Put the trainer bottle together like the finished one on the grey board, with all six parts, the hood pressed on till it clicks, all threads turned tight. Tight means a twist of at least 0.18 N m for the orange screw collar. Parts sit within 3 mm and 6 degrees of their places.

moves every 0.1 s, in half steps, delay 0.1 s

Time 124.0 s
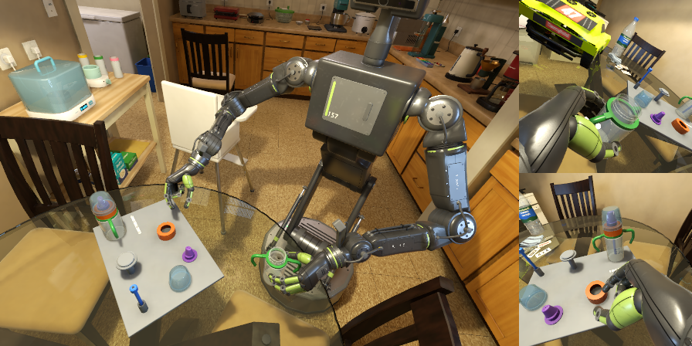C539 R445651390510572432401500486016t515525624i515569625m506543570r490540562l479539556e482614501 L524658344416542534538500592053t516487624i521419625m504419625r488422621l472424609e648631365

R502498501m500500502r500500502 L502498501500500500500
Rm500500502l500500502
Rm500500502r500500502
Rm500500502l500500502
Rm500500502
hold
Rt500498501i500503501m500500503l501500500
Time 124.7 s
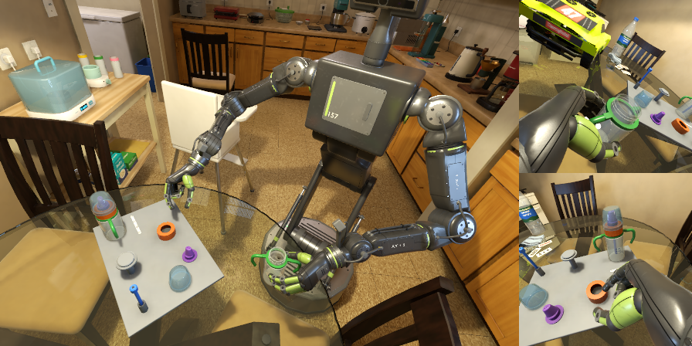C539 R445651390510572432401500485017t515524624i515570625m506543573r490540566l478539559e482614501 L524658344416542534538500592053t515487624i521419625m504419625r488422621l472424609e648631365

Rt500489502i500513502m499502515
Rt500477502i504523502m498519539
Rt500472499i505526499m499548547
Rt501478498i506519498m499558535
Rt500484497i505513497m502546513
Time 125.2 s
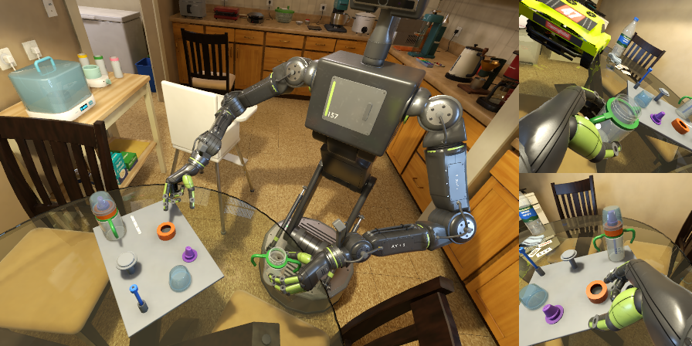C539 R445651390510572432401500485058t515504626i518593628m504560612r490540566l479539559e482614501 L524658344416542534538500592053t515487624i521419625m504419625r488422621l472424609e648631365

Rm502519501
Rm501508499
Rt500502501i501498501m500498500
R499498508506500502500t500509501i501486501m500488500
